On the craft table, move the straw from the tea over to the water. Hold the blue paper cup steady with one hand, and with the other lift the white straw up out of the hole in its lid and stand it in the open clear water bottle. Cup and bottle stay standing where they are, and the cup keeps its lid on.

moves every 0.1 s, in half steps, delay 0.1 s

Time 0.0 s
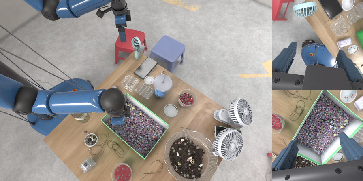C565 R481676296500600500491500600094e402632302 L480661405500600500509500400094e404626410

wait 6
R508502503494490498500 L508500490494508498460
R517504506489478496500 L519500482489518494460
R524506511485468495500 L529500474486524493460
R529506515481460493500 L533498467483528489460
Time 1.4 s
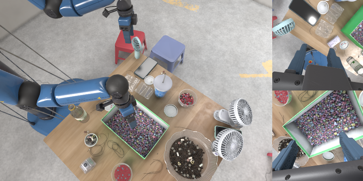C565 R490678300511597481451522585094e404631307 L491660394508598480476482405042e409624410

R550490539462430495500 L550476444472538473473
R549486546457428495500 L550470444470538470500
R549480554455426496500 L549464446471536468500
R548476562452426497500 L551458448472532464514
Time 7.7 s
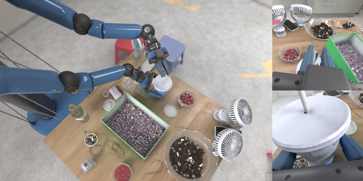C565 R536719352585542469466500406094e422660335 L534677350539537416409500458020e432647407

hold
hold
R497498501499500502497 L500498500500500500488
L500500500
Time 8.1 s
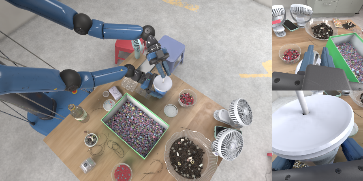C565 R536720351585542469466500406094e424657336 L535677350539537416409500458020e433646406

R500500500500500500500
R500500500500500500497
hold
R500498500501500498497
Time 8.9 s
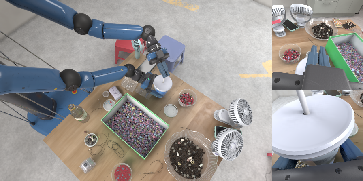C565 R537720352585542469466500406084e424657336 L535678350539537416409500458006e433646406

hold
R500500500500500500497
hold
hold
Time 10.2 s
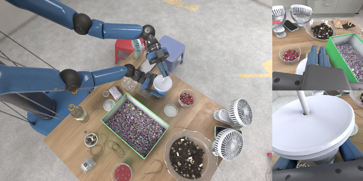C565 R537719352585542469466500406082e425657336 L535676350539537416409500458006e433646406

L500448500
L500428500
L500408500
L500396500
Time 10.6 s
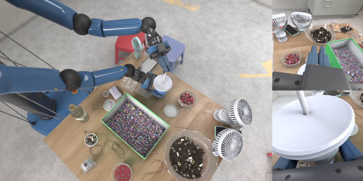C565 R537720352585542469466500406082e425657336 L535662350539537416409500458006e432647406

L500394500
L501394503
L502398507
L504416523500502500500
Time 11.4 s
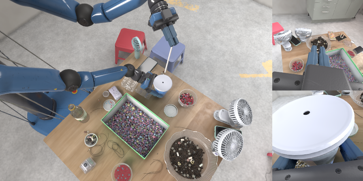C565 R536720351585542469466500406093e424658336 L536626358538538416409500459006e439636409

L498480533
L497482537500502500500
L495484538500504500500
L493486538
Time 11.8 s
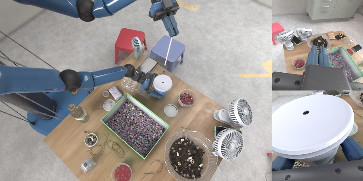C565 R536720351585542469466500406094e424658336 L535622366536538415408500461006e441633414

L493488538500504500500
R490494503500502500500 L491490537500504500500
R476486508500508500500 L488490538498504499500
R452474521503518503500 L484494537500506500500
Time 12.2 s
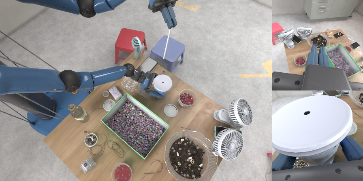C565 R535719352585542468464500407094e423659335 L534620374533538414407500464006e442631418

R433460533506526506500 L482494538500506500500
R430446541512526509500 L477494534500504500500
R445432540516526508500 L472496530500504500500
R474418518521524506500 L467496522500506500500
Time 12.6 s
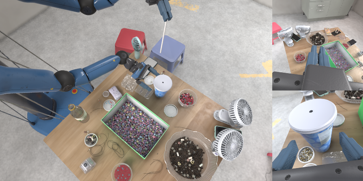C565 R522709360576549457449504414094e415664338 L529619382530538412406500467006e441632423

R499412491526524505500 L462500518500506500500
R514422454524524509500 L450500509500508500500
R522438427521524512500 L437498498500510500500
R522462410520524516500 L419498483500512500500
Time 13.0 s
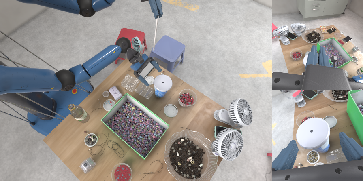C565 R522692354564561454433515427094e416662338 L520618386526538411404500472006e438637426

R520480403521522518500 L402498471500516500500
R520494399524518517500 L398498459500518500500
R518502398524516515500 L399498451500518500500
R515508399526516516500 L401500445499518502500
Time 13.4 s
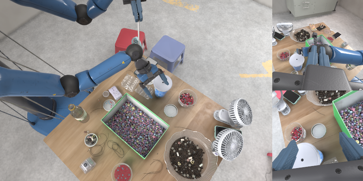C565 R526688333549576457421517441094e424660330 L499618379516538409402500483006e431648424

R515508401527514514500 L403498444499518502500
R511508400529512513500 L403498439500520500500
R508506401531512509500 L406498436500520500500
R506502402531512507500 L407498434500518500500
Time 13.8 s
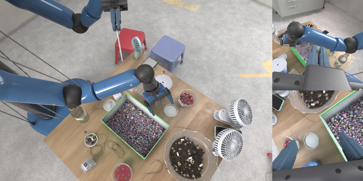C565 R529690311536589471414520454094e430658317 L477618367504538408400500496006e424656418

R502502401532512505500 L409496435498516499500
R500498400532512501500 L409496433497516501500
R497494401532512499500 L410496431499516502500
R493490402533510497500 L412496432500514500500
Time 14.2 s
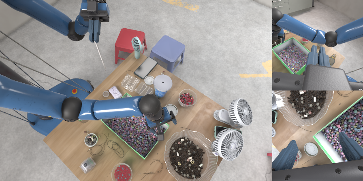C565 R529690289533594491410528468094e433657302 L457618352493537408400500507006e418662410

R490486403532510494500 L414496433500512500500
R487484406531510492500 L414496431500510500500
R485480414527510491500 L416496433500508500500
R488482434520508492500 L426498441
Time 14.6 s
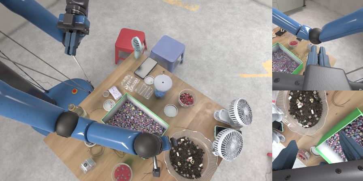C565 R526688267537592511409539483094e432655287 L438617337486538409401500515006e412665401

R492488459513506494500 L439498450
R496494482 L459498466499502502500
R499498496503500499500 L477498481
R502500501 L490498492
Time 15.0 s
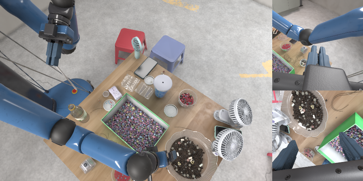C565 R525685260541589517410543490094e430655280 L426617328484538409401499517006e406668394

hold
hold
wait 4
L498500499
hold
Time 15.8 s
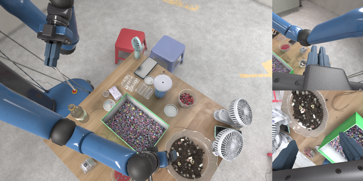C565 R525685260541589518410543490094e430655279 L426617327484538409401499517006e406668393

hold
hold
L495498485
L488498468
R498500499 L480498448499500497500
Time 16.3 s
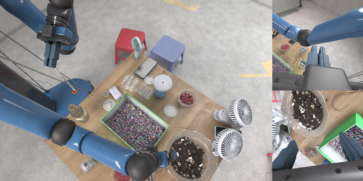C565 R525685260541589518410543490094e430655279 L425617326484538409401499517006e406668392

L476500438
L479504448
L486510467
L492518480500500500500
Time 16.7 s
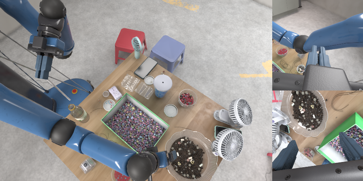C565 R525686259541589518410543490094e430655279 L420617314484537409402501517006e402668386

L496524488
L498528493
L499528497
R500500500 L498530499
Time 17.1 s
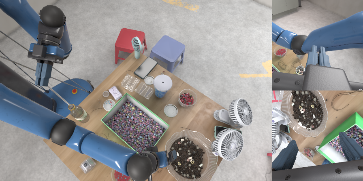C565 R525686260541589518410543490094e430655279 L419622311484537409402501517006e398670386

L500536500
L502554501
L499576502
L499592502
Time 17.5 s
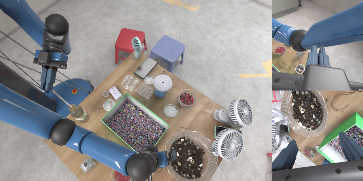C565 R525686260541589518410543490094e430655279 L419631311484537409402501517006e391674391

L500598500
L500602500
L500604500
L500602500
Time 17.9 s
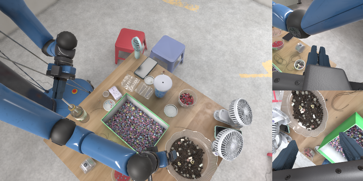C565 R525686260541589518410543490094e430655279 L419652311484537409402500517006e378680400

L500594500
L500572500
L500550500
L500532500
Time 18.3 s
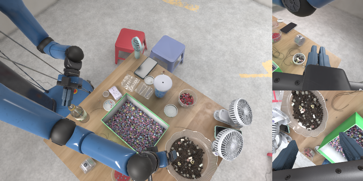C565 R525686260541589518410543490094e430655279 L420673311484537409402500517006e369682406

L499520502
L499510502
hold
hold
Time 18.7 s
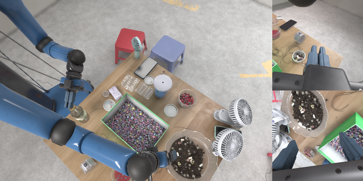C565 R525686260541589518410543490094e430655279 L419678311484537409402501517006e367682408

hold
hold
L500498500
hold
L500498500
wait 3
L500500500500500500511
hold
hold
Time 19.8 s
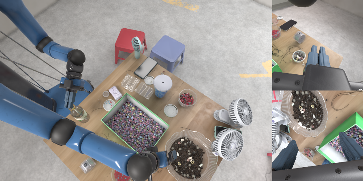C565 R525686260541589518410543490094e430655279 L420678311484537409402501517006e367682407

L500498500
hold
hold
L501496504500500500540
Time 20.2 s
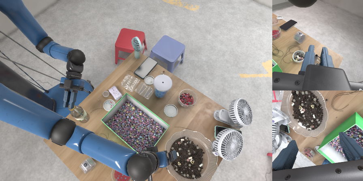C565 R525686260541589518410543490094e430655279 L420677311484537409402501517017e367682407

L500488511500500500540
L502474524500500500540
L505462538500500500540
L508456548500500500534
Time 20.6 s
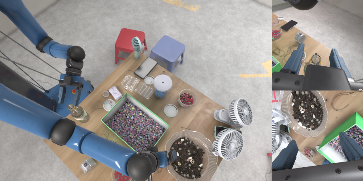C565 R525686260541589518410543490094e430655279 L420673315484538409401501517067e367682408

L509456552
L506464547
L505474534
L504486518
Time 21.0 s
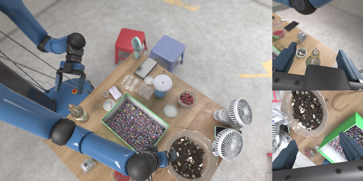C565 R525686260541589518410543490094e430655279 L422665325485538409401501517094e368682408

L500494506
hold
L500500500
hold
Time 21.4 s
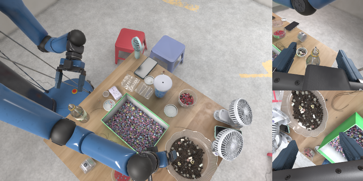C565 R525686260541589518410543490094e430655279 L422664327484537409401501517094e369682409

hold
hold
hold
hold
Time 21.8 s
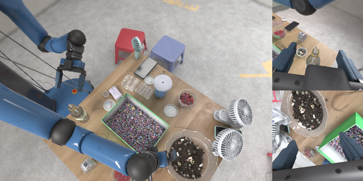C565 R525686260541589518410543490094e430655279 L422664327484537409401500517094e369682408

hold
hold
hold
hold
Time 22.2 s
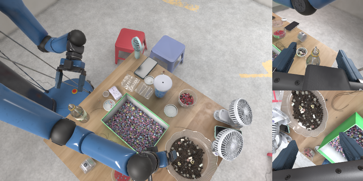C565 R525686260541589518410543490094e430655279 L422664327484537409401501517094e369682408

done
